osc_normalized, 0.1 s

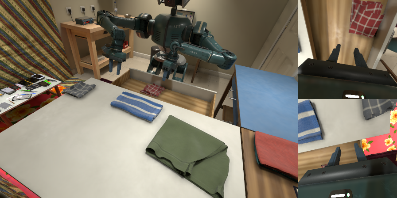R 536 -181 860, 22 -5 -97, -2 -100 5, 42. L 378 103 816, 14 -9 -99, -98 15 -15, 42. Base. Camera 1177 286 1275, -74 -26 -62, -39 92 7

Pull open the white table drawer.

[0.087, -0.069, -0.013, 0.002, -0.024, 0.005, 0.23, -0.026, -0.074, -0.041, -0.006, 0.022, -0.004, 0.23, 0.000, 0.000, 0.000]
